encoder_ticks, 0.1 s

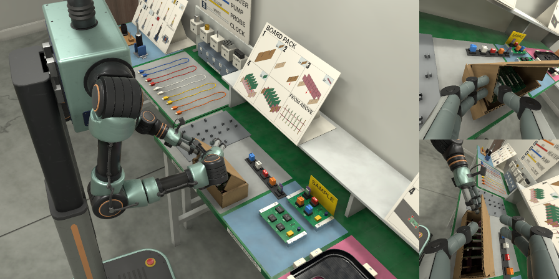R joints -18 0 110 59 -77 -31, 376 -39 234, 25 84 -48, 81 9 58, 35, tips 0 -27 146, 12 25 146, -12 26 147. L joints -29 -6 94 68 -28 26, 391 99 108, 75 -45 -49, -30 -89 36, 3, tips 0 12 147, 12 -8 146, -12 -9 147. Torso joints 909. Base. Camera -51 -1138 1341, 27 69 -67, 93 -37 0
1844,2045,3302,2723,1176,1696,35,0,-27,146,12,25,146,-12,26,147,1721,1980,3114,2821,1728,2340,3,0,12,147,12,-8,146,-12,-9,147,909,0,0,2048

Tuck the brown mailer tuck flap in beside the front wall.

1875,2016,3216,2696,1176,1557,35,0,-27,146,12,26,146,-12,25,147,1723,1983,3110,2826,1725,2335,0,0,6,144,12,-4,145,-12,-7,147,909,0,0,2048
